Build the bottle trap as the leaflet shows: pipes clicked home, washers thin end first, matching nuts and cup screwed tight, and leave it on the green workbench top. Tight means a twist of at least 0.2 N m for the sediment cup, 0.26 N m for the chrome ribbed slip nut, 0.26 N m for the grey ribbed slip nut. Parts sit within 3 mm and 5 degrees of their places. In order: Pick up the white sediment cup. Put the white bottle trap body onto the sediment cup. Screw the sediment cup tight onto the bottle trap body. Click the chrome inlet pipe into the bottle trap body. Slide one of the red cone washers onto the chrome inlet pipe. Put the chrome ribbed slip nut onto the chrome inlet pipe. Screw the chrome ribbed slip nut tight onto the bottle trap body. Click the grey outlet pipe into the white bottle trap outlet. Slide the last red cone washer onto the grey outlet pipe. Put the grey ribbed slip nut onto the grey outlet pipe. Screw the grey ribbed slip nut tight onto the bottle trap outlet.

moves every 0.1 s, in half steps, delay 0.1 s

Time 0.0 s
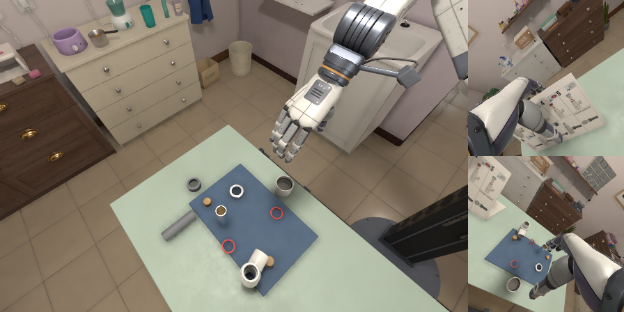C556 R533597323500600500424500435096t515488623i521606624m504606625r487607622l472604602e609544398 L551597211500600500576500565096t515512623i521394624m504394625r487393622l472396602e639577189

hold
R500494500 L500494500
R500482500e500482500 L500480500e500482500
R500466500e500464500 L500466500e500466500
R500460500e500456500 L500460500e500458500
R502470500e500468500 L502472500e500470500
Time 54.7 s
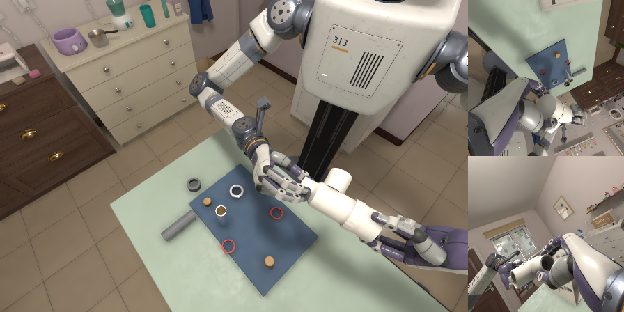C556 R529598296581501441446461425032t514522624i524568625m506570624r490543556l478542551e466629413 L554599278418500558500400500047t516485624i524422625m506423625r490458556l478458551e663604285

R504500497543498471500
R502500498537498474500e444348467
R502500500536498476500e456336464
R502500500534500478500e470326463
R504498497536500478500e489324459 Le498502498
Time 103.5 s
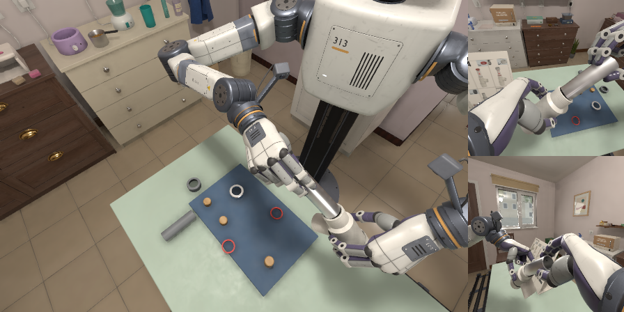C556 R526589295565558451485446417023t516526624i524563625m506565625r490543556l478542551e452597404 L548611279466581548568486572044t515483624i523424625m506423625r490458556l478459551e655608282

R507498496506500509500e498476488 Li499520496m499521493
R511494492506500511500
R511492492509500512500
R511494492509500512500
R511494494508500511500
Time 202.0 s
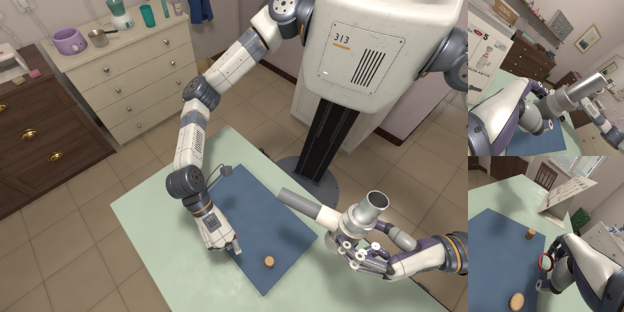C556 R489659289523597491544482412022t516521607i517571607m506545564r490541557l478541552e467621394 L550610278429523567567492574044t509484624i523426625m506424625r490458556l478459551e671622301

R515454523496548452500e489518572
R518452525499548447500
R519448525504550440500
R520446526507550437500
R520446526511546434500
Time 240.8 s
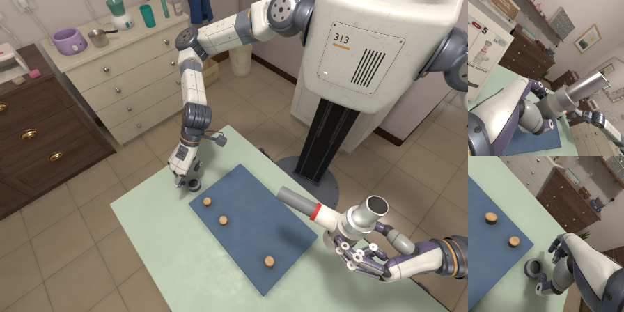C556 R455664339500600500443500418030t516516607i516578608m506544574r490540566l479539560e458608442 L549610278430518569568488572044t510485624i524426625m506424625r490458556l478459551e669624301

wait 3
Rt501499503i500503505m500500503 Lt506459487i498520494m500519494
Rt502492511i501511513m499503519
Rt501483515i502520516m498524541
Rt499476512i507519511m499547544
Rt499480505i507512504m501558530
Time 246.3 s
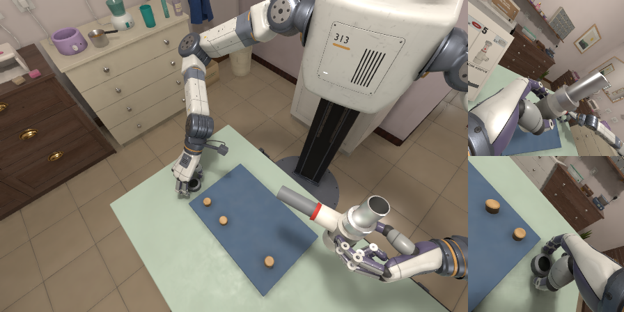C556 R455674339500600500443500418058t515511625i523585626m506583625r490540566l479539559e460612441 L549610278430518569568488572044t510485624i524426625m507424625r490458556l478459551e669624301

Rt500510500i500488500m500488500
Rt500498500m500499500
Rt501513498i500495499m500494498r500500498l500500499
R500500500t502530492i499491497m500489495r500500497l500500497
Rt504542486i498486496m499484494
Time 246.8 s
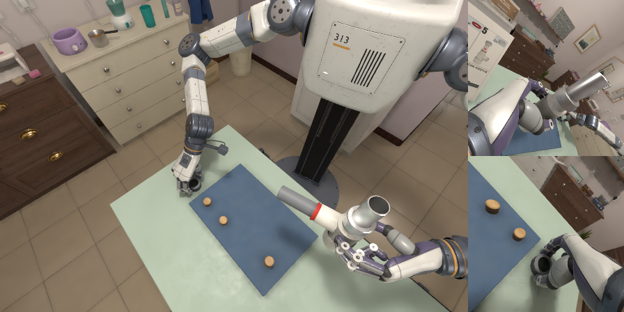C556 R455674339500600500443500418044t515514625i524573626m506574626r490540566l479539559e460612441 L549610278430518569568488572044t510485624i524426625m507424625r490458556l478459551e669624301

Rt504539487i498484496m499483494r500500497
Rt504539486i498479494m499478492r500500497l501500498
Rl501501498
Rr500500497l501501498
Ri497479495l500500498
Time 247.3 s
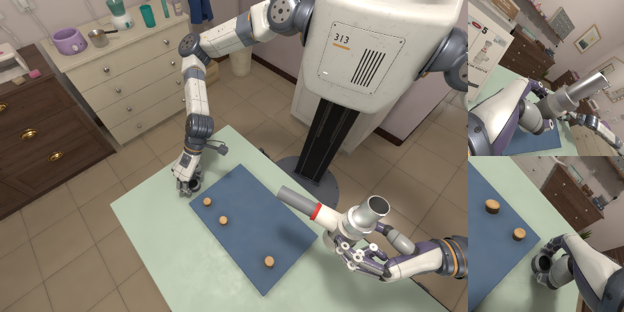C556 R455674339500600500443500418040t515519624i525574625m505574625r490540561l479540555e460612441 L549610278430518569568488572044t510485624i524426625m507424625r490458556l478459551e669624301

R500490500r500500497l500500498
R500474500
R504452497495496497500r500501498l500501498
R511434496490488492500e487458515
R520428490482474483500
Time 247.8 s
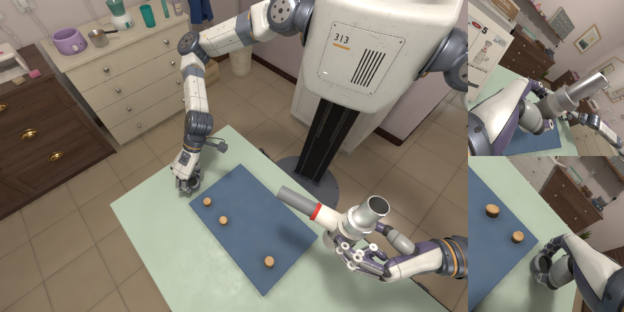C556 R455669339500600499443500418040t515519624i524574626m505574625r491540558l479540552e459610442 L549610278430518569568488572044t510485624i524426625m507424625r490458556l478459551e669624301

R533436483473456471500t503539486r499501499l500501499
R541446479464448467500
R538454478461452469500
R536458478462456473500r500502499e505502513
R534460477460458474500e517544505
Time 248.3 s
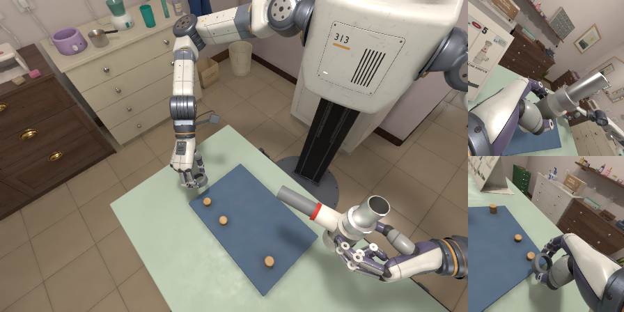C556 R464654334525595481473488404040t515519624i524574626m505574625r490541557l478542551e457600448 L549610278430518569568488572044t510485624i524426625m507424625r490458556l478459551e669624301

R536462476454458475500e532582497
R538462476450458478500e542602487
R544456474440458478500
R550452473434458479500
R551454471428458480500
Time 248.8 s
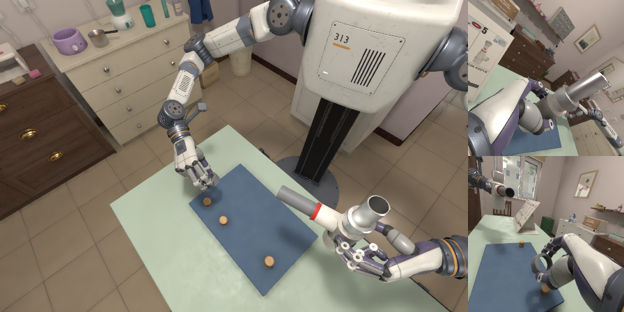C556 R476641327556572458504447415040t515519624i524574626m505574625r490543556l478542551e467624444 L549610278430518569568488572044t510485624i524426625m507424625r490458556l478459551e669624301

R551454471427462483500
R553456468425470485500
R555454468422476488500
R555456468422480488500
R555456468420484488500e580552383
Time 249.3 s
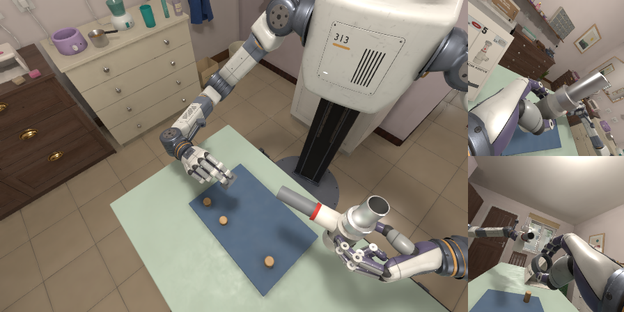C556 R488630319575535444512409461040t515519624i524574626m505574625r490543556l478542551e481642426 L549610278430518569568488572044t510485624i524426625m507424625r490458556l478459551e669624301

R551458469424490489500
R549460471431496492500e558518406
R547464472437500493500e545506421
R545468472450502494500e537500431
R543474473467500497500
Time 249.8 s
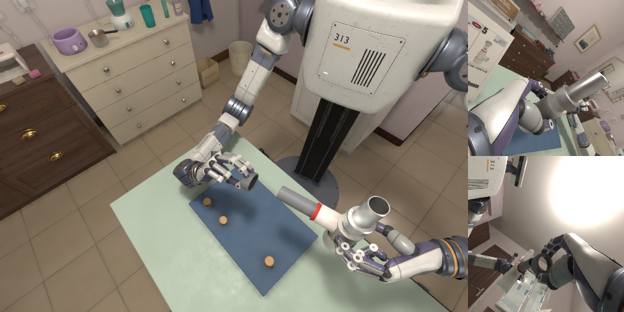C556 R501617312580490441505403524040t515519624i524574626m505574625r490543556l478542551e497650401 L549610278430518569568488572044t510485624i524426625m507424625r490458556l478459551e669624301

R540480475484500499500
R529486482494500499500
R518492488
R509496494
R504498497
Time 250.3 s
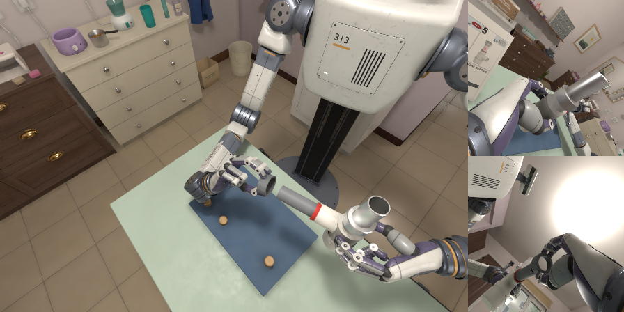C556 R510612307580479444504408539040t515519624i524574626m505574625r490543556l478542551e503650393 L549610278430518569568488572044t510485624i524426625m507424625r490458556l478459551e669624301

R502500498
hold
hold
Ri497478494m501479492
hold
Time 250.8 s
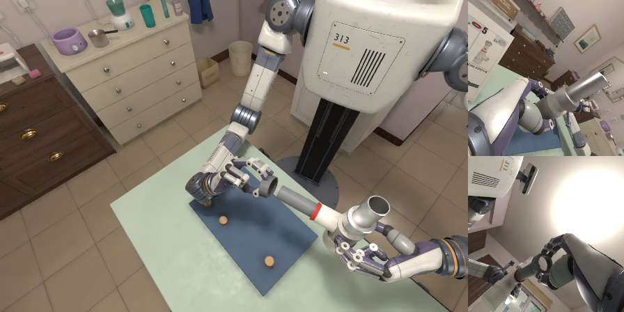C556 R510612306580479444504408539040t515519624i524574625m505574625r490543556l478542551e504650392 L549610278430518569568488572044t510485624i524426625m507424625r490458556l478459551e669624301

hold
R502500500
R504500497
R507500492500498502500
R508500490
R511500492500498502500
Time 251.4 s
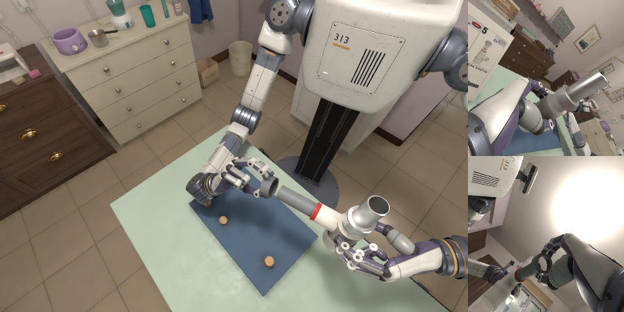C556 R511612305580480444504408539041t515519624i524574625m507574625r490543556l478542551e504650391 L549610278430518569568488572044t510485624i524426625m507424625r490458556l478459551e669624301

R511500494
R511498494
R511498492
R511500492
R511500494
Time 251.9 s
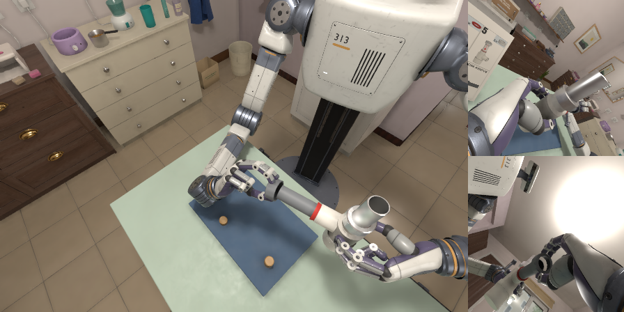C556 R514612303581480445504408539041t515519624i524574625m507574625r490543556l478542551e505649390 L549610278430518569568488572044t510485624i524426625m507424625r490458556l478459551e669624301

R509500494
R509500494t505540486
R511500494
R511500494
R511498494
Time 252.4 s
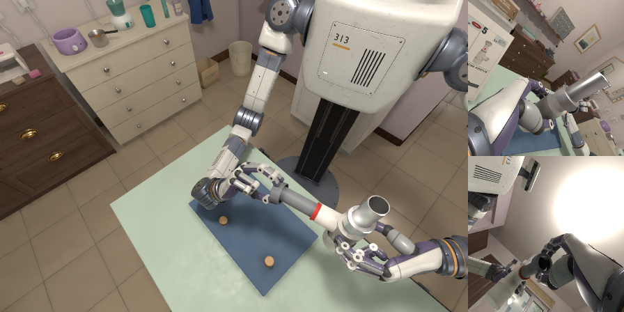C556 R516612301581480445504408539041t516518624i524574625m507574625r490543556l478542551e506650388 L549610278430518569568488572044t510485624i524426625m507424625r490458556l478459551e669624301

R507498494
R505494497
R502492498
R500492500502500502500e489496504
R500492500505500505500e483496508
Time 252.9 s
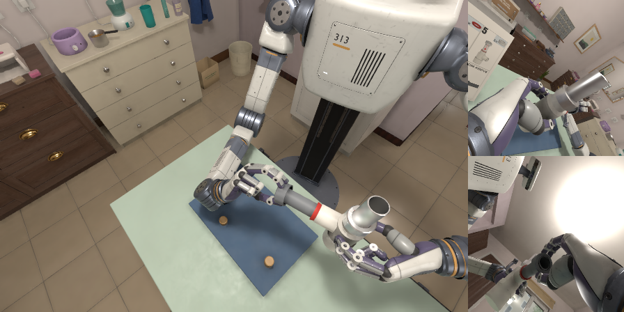C556 R518611300581480445504408539041t516518624i524574625m507574625r490543556l478542551e506649388 L549610278430518569568488572044t510485624i524426625m507424625r490458556l478459551e669624301

R500496500506500511500
R502498500509500514500
R502498500509500514500
R504496499509500514500
R507498496509500512500
